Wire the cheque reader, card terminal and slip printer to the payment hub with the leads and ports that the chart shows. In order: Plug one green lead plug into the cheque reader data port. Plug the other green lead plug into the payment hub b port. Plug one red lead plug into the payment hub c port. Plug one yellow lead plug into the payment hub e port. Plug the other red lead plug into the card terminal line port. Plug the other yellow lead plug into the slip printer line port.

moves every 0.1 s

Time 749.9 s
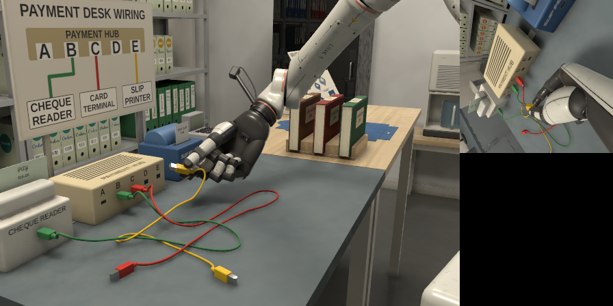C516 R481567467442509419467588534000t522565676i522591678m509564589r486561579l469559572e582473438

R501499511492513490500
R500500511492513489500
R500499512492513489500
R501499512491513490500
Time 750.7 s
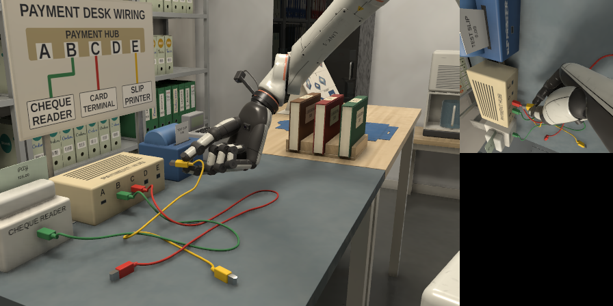C516 R479567478417514445507599514000t522565676i522591678m509564589r486561579l469559572e584470435

R499500511491513489500
R496506510491513490500
R492512509492513490500
R489517507493511491500
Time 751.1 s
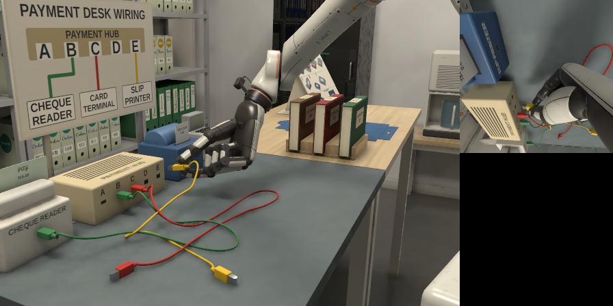C516 R476571484411521460524597498000t522565676i522591678m509564589r486561579l469559572e582471435

R490516506495508494500
R495511503498505497500
hold
R501499499500500500500
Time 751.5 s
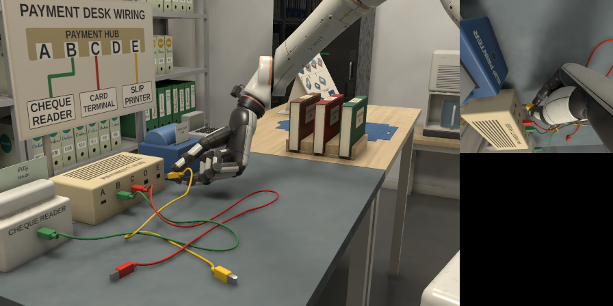C516 R473575485409523465527596493000t522565676i522591678m509564589r486561579l469559572e579473437

Rt502517493i503481494
Rt501510496i501488497m500500499
hold
R499500501500501502500
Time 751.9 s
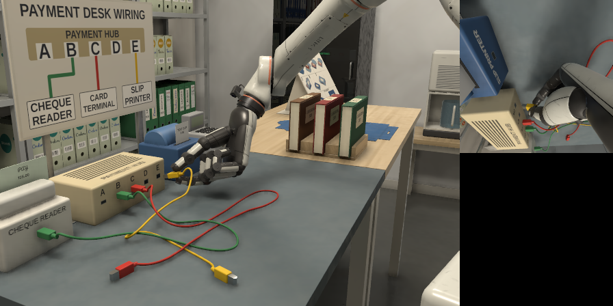C516 R473575485409523465527596493000t522563676i521591678m509564588r486561579l469559572e579473437

R497502503500502503500i502488497m500500501
R496503503499503504500
R496502503499502504500
Rt502513496i502487497
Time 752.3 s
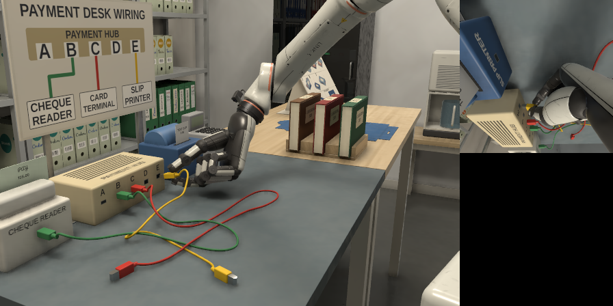C516 R471577487407518467522597491000t522564676i522591678m509564589r486561579l469559572e578475438

R500500501500501501500t501511496i501488497
hold
hold
Ri502488497
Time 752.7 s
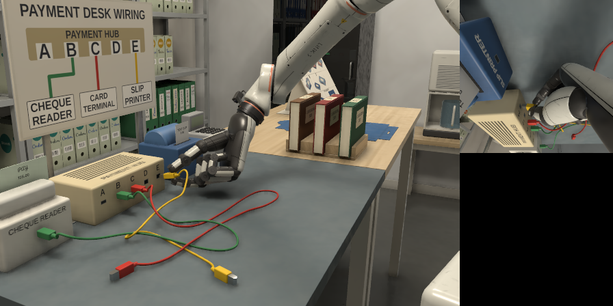C516 R471577487407517468521597491000t522564676i521592678m510564589r486561579l469559572e578475439

R501499499
R501499498
hold
hold
R500499499
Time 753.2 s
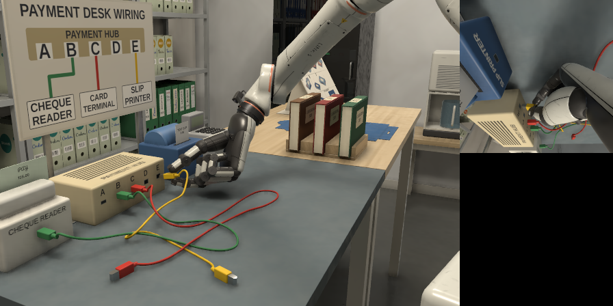C516 R471577487407517468521597491000t522564676i521592678m509564589r486561579l469559572e578475438

hold
hold
hold
R500499501500499500500
R498499503501499500500
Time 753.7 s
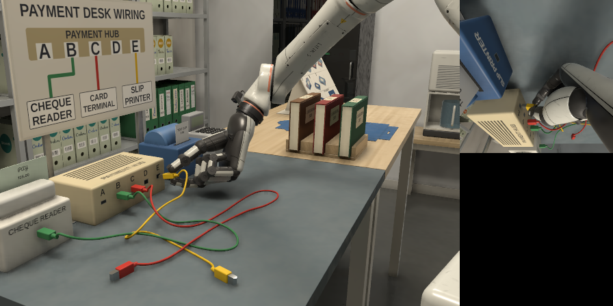C516 R470577487407518467521597491000t522564676i521592678m509564589r486561579l469559572e578475439

R495499504
R495499502
R497499501
hold
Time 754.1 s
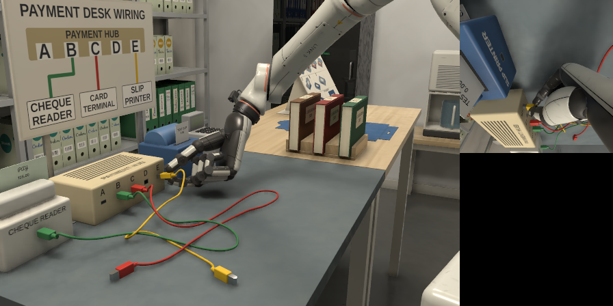C516 R469577488407518467522597492000t522564676i521592678m509564589r486561579l469559572e577476439

Rt502513496i502485496
Rt502516495i502482495
R499499500t503521492i504477493
R498501501t504528487i505470489
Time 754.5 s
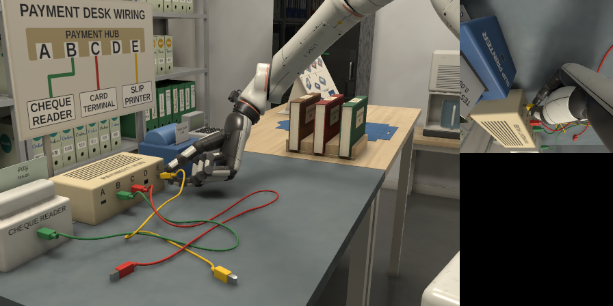C516 R469577488407518467522597492000t522565676i521592678m510564589r486561579l469559572e577476439

R496502501499500501500t505532485i506466487
R495502502
R494501502500500499500
R493499501
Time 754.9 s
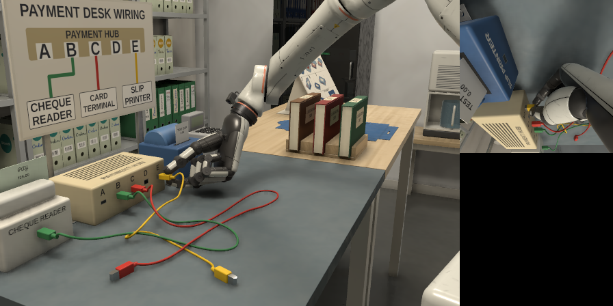C516 R467578489408518466523597491000t520566676i521592678m510564589r486561579l469559572e576478441

R492498501501500499500
R491498502501501499500
R490498502501501499500
R491498501501500499500t506530486
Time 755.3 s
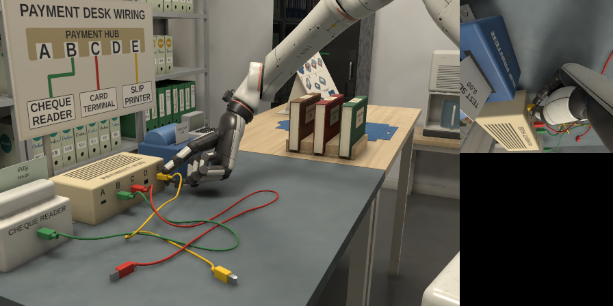C516 R466578490408521467525596492000t518566675i521593678m510564589r486561579l469559572e575478441

hold
hold
R498499499
R500499498
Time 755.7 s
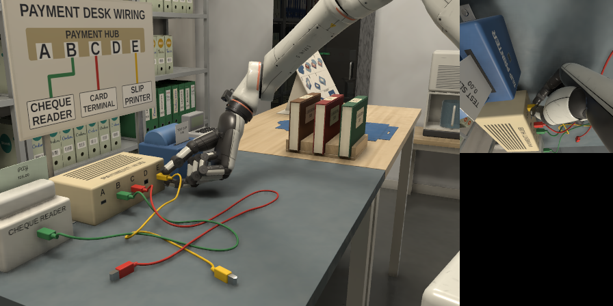C516 R466578489408522467525596492000t518566675i521593678m510564589r486561579l469559572e575478441

R501499497
R502500497
hold
R502499498
hold
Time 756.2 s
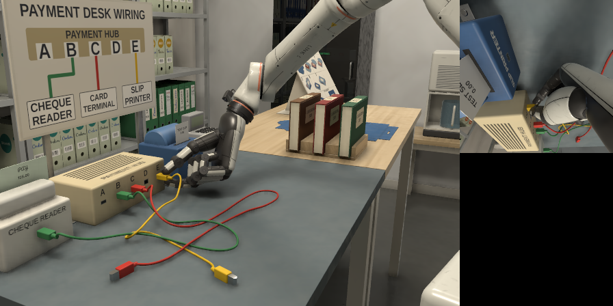C516 R466578489408521467525597493000t519566676i521592678m510564589r486561579l469559572e575478440

hold
Rt500493500i499508500l502500500
Ri499507500
Ri499507499
Ri500505500
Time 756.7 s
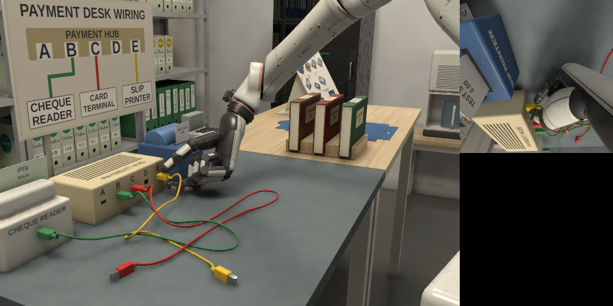C516 R467578489408521467525597493001t519559675i521599678m509564589r486561579l470559572e575478440

Ri504502500
Rt500499500
Ri504499500
Ri504500500
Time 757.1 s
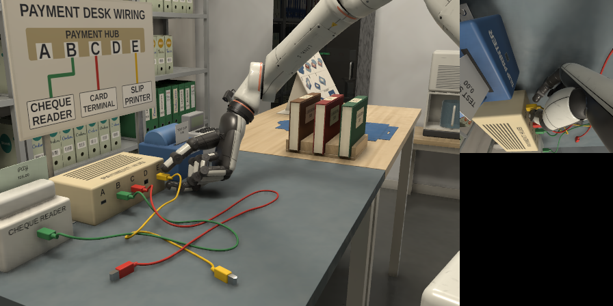C516 R467578489408521467525597492003t519559675i526600678m509564589r486561579l470559572e575478440

Ri504500500
Ri503500500
hold
Ri501500500
hold
hold
hold
R501499500
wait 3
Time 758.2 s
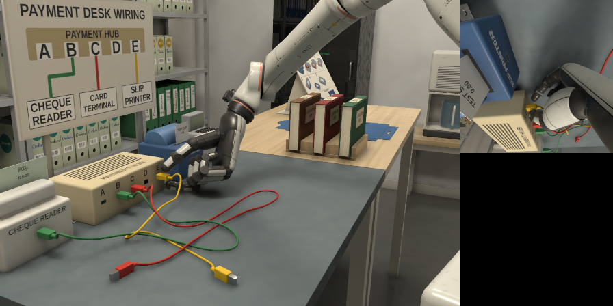C516 R467578489408521467525597493003t519558675i530600678m509564589r486561579l470559572e575478440

R510498502
R519495504
R521486504
R516478500
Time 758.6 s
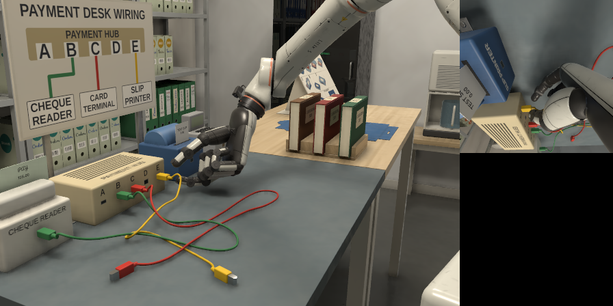C516 R473574490408521467525597493003t519558675i530600678m509564589r486561579l470559572e579475439

R512471493504497501500
R510470487508494503500
R505480481511491504500
R501495478513489504500
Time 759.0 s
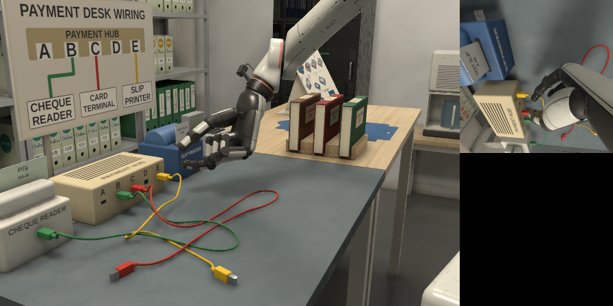C516 R477565484411522461521598508003t519558675i530600678m509564589r486561579l470559572e584467432

R498501476515488504500
R498501475515489505500
R499501475515489505500
R500501475515489504500
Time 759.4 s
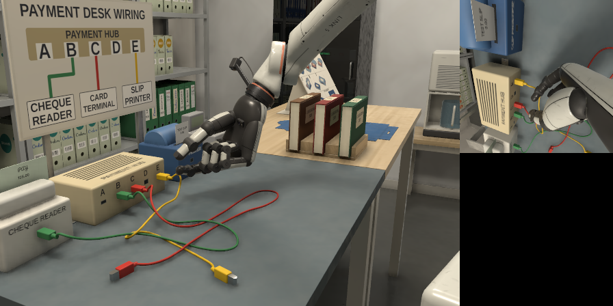C516 R476566473417526451510594533003t519558675i530600678m509564589r486561579l470559572e586463426

R500501476515489504500
R499501475515489505500
R499501475515489505500
R499500475515489504500
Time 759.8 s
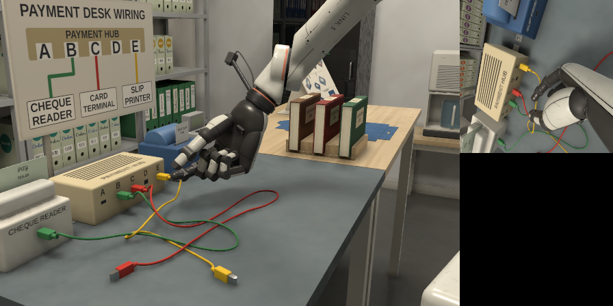C516 R475568462423532444496584554003t519558675i530600678m509564589r486561579l470559572e588460419

R499500476514490504500
R499501475515489505500
R500501475515489505500
R499500475514489505500
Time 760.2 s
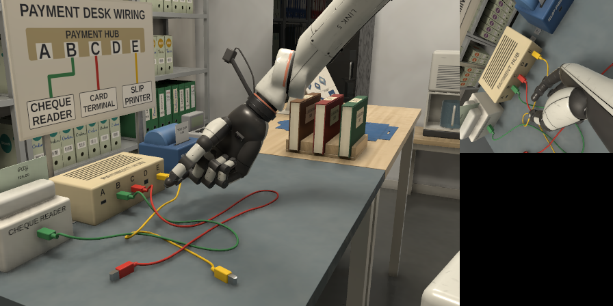C516 R475569451431540440480569570003t519558675i530600678m509564589r486561579l470559572e590458413

R499500475514489504500
R499501475515489504500
R500501475515489505500
R500501474515489505500
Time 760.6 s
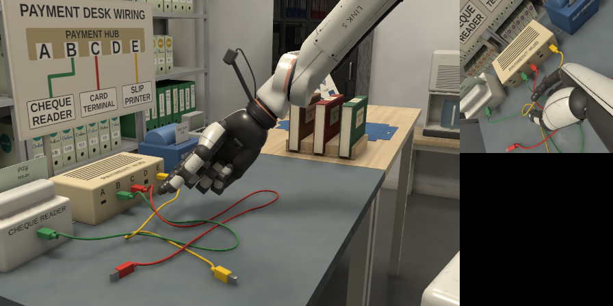C516 R474570440438550439463550578003t519558675i530600678m509564589r486561579l470559572e592456409

R499500474515489505500
R499500474514489505500
R499501475514489505500
R500501474514489505500
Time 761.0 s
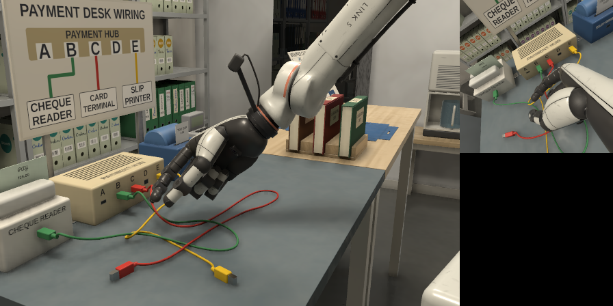C516 R474571429444559442448529580003t519558675i530600678m509564589r486561579l470559572e593455404

R499500474515489505500
R499501474515488505500
R500502474515488505500
R499504474514489505500
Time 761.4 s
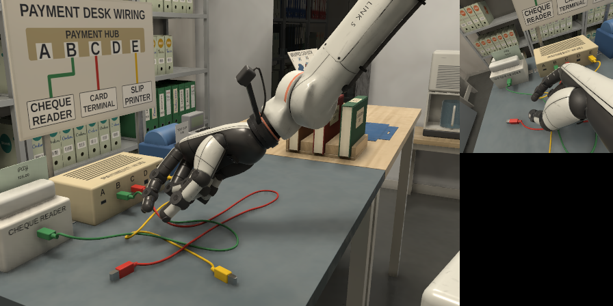C516 R473572418449568448433507574003t519558675i530600678m509564589r486561579l470559572e594454401

R497512477510492504500
R495520481506494503500
R497515490503497501500
R500504497
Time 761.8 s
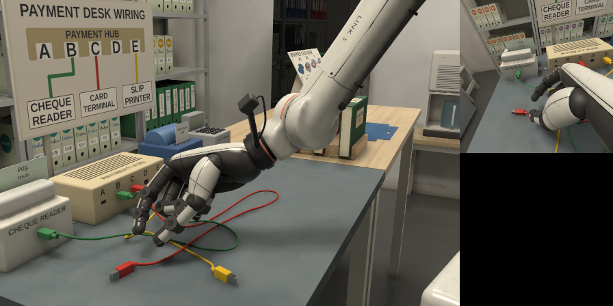C516 R471579412451571450428499569003t519558675i530600678m509564589r486561579l470559572e589455401

hold
hold
Rt500503499
hold
hold
hold
Rt500501500
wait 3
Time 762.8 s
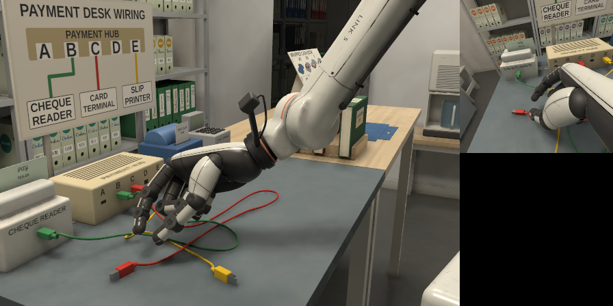C516 R472579411451571450428499569000t520562675i530600678m509564589r486561579l470559572e589455401

hold
R494502492500499501500
R486505484500498501500
R484512482500498500500
R487517485500498500500
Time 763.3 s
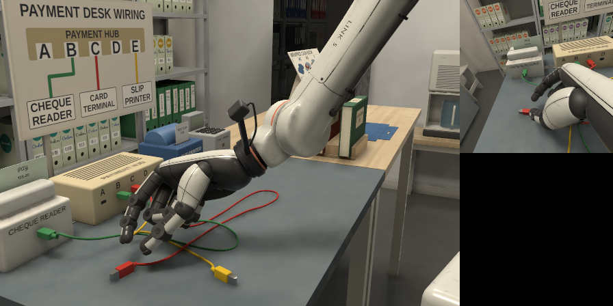C516 R467581406452571449426498568000t520562675i530600678m509564589r486561579l470559572e584457401

R494518491
R499513497
R502507500
hold
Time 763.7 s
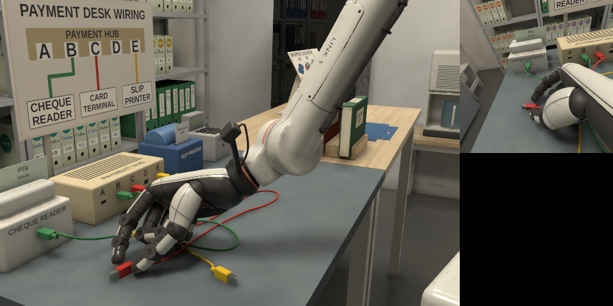C516 R465587404452571448426498567000t520562675i530600678m509564589r486561579l470559572e578460402

hold
hold
R501502500t499499500
hold
R501502500t499499499
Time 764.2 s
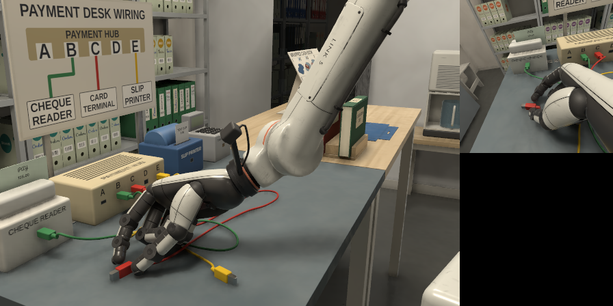C516 R465588404452571448426498567000t522562674i530600678m509564589r486561579l470559572e577460402

Rt498500499
Rt498501499
Rt498503499
Rt499493503i493503500m499497516r500496514l500496513
Rt499494503i491500500
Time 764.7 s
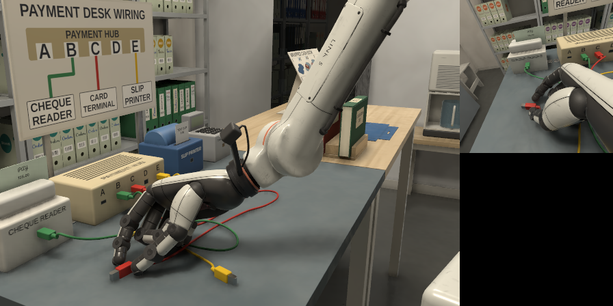C516 R465588404452571448426498567000t522561674i525602678m509561599r486558588l470556580e577460402

Rt499495503
Rt499498502i498496500m500501503
R502501499t499500501i499495500
Ri500494500
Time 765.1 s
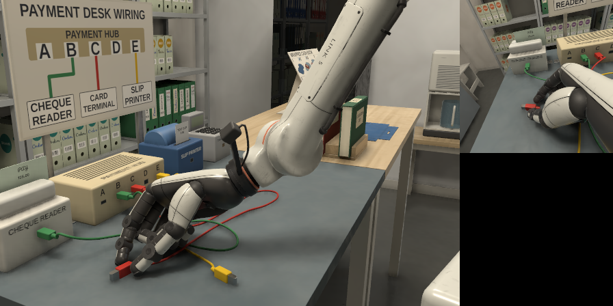C516 R464587404452571449426498567000t522560677i522599678m509562605r486557593l470555585e577460402

Rt499500500i500494500
Ri500494500
Ri500494499
Ri500493499
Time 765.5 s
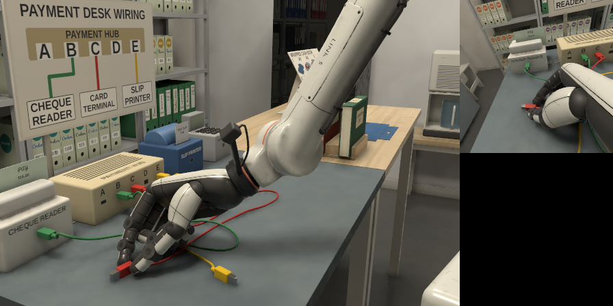C516 R464587404452571449426498567000t523560676i522592678m509562605r486557593l470555585e577460402

Ri500494500
Rt499502499i500496499
Rt500512495i501488496m500500496r500500497l500501497
Rt501521491i503480493r500500496l501501496
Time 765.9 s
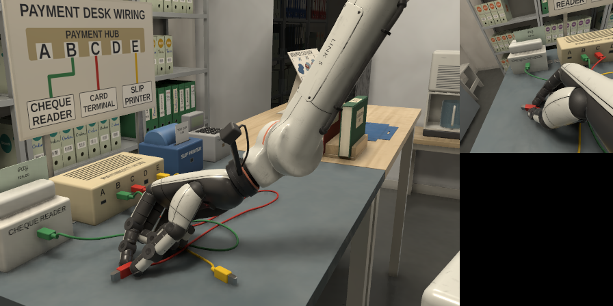C516 R464587404452571449426498567000t523561676i522589678m509562603r486557591l470556583e577460402

Rt501523491i503479493m500500495r500500496
Rt501521491m500500495r500500496l501501496
Rr500500496
Rm500500496r500501496l501501497
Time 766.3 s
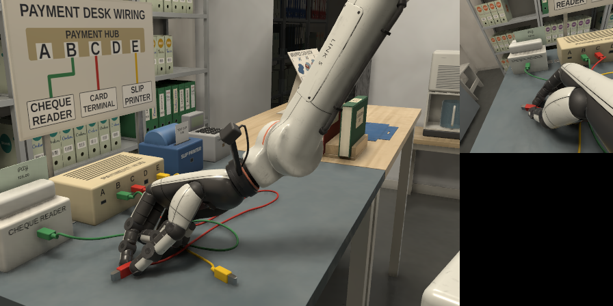C516 R464588404452571449426498567000t523562675i522589677m509562598r486557586l470557578e577460402

Rm500500496r500501496l500501497
hold
R502498500m500500496r499501496l500501497
R502490500
